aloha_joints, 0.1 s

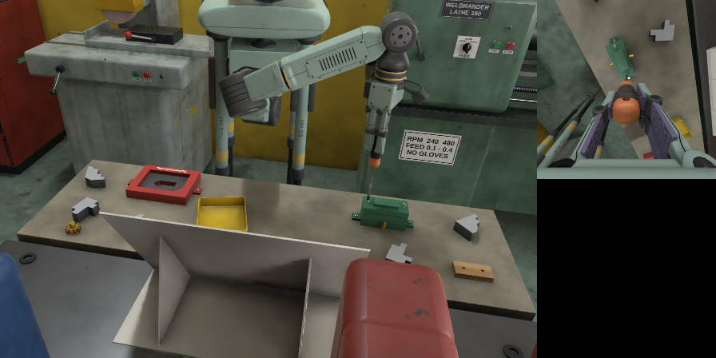R joints 13 115 -64 86 -64 115 26, 607 271 1126, 0 0 -100, 85 -53 0, 31. Torso joints 616. Base. Camera 1521 4 1594, -84 2 -54, 0 100 3
[0.233, 2.012, -1.114, 1.495, -1.121, 2.013, 0.461, 0.26, 0.616, 0.000, 0.000, 0.000]

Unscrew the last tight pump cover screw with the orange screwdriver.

[0.235, 1.997, -1.109, 1.501, -1.132, 2.015, -0.081, 0.18, 0.617, 0.000, 0.000, 0.000]
